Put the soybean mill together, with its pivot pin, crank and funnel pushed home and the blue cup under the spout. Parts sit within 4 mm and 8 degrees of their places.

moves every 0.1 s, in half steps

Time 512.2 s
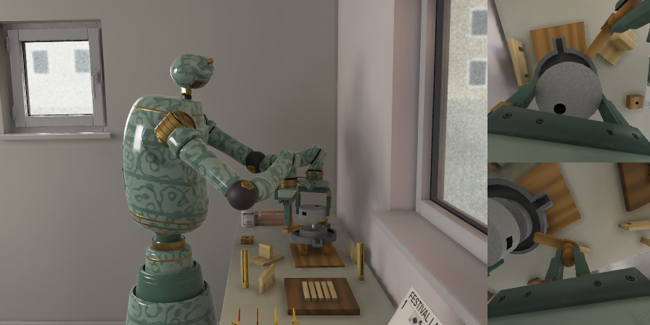C508 R541612665500600500474500403019e501573607 L566611691493598484408500538102e514567746

L501500494
L498494499
hold
hold
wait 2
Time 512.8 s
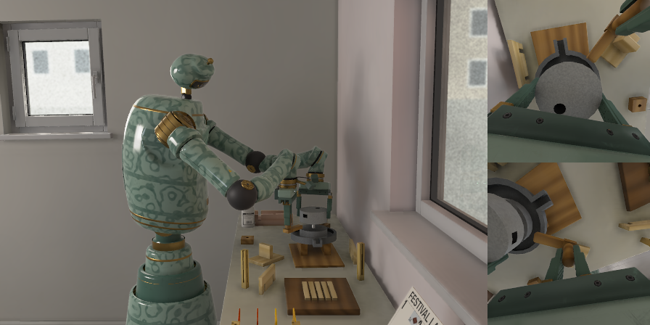C508 R541612665500600500474500403019e501573607 L566613690493598483408500538102e514567745

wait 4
L498502508
L498512514502502501500
L499518513
L500514504
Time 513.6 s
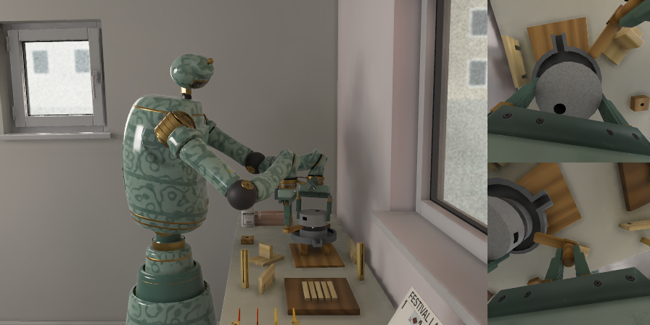C508 R541612665500600500474500403019e501573607 L566616692493598484408499539102e514568746

L499512502
L500508500
L499506502498498499500
L498504499
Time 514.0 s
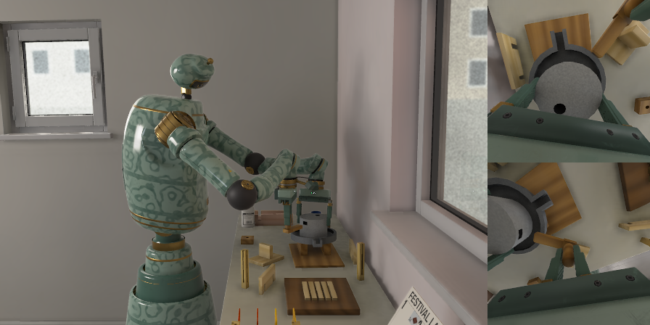C508 R541612665500600500474500403019e501573607 L566620692493598484408500538102e513569746

L497504501
hold
hold
R495494502
R492490503
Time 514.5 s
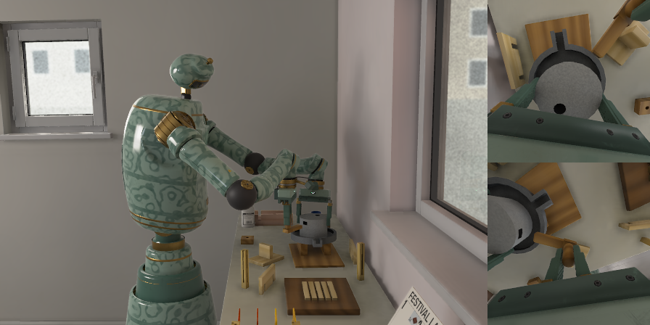C508 R540611665500600500474500403019e501573607 L566620692493598484408500538102e513569746

R498490508
R506494511
R507496510
R505498504
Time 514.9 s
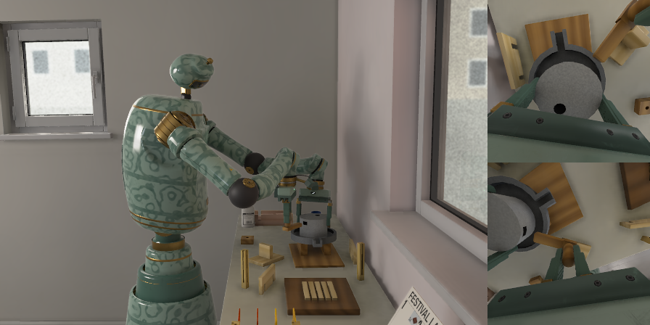C508 R540610667500600500474500403019e502572608 L566620692493598484408500538101e513569745

hold
hold
hold
hold
hold
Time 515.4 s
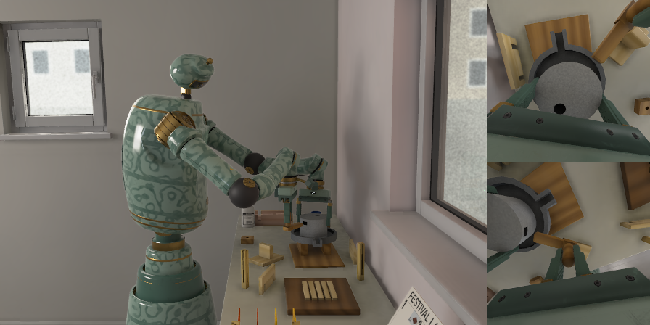C508 R541610667500600500474500403019e503572608 L566620692493598483408500538102e513569746

R512498508498500499500
R526496516
R528496520
R522498519e509504528
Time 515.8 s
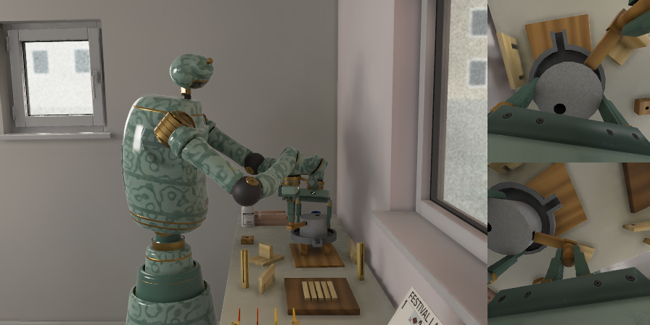C508 R545610670500600499474499403019e505571612 L566620692493598484408500538102e513569746

R519498520
R522498523
R526496530 L494504495
R526496530 L489506491
